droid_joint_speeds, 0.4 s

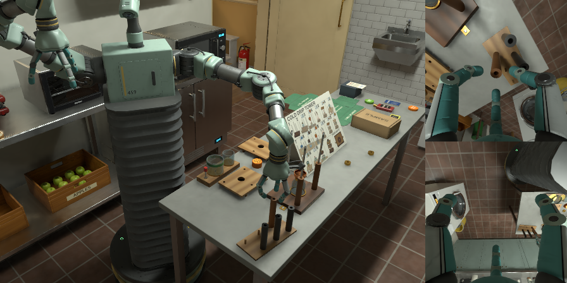R joints -29 134 68 100 -97 136 91, 365 -268 606, 0 0 -100, 0 100 0, 142, tips 0 -82 147, 71 41 147, -71 41 147. L joints 86 43 -105 61 -109 87 13, 593 392 166, -1 0 -100, 93 36 0, 53, tips 0 35 147, 30 -17 147, -30 -17 147. Torso joints 485. Base. Camera 1528 -109 1001, -83 24 -51, 28 96 -1

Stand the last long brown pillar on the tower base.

[0.00, 0.00, 0.00, 0.00, 0.00, 0.00, 0.00, 0.00, 0.000, 0.000, 0.000, 0.000, 0.000, 0.000, 0.000, 0.000, 0.000, 0.00, 0.00, 0.00, 0.00, 0.00, 0.00, 0.01, 0.63, 0.000, 0.000, 0.000, 0.000, 0.000, 0.000, 0.000, 0.000, 0.000, 0.000, 0.000, 0.000, 0.000]
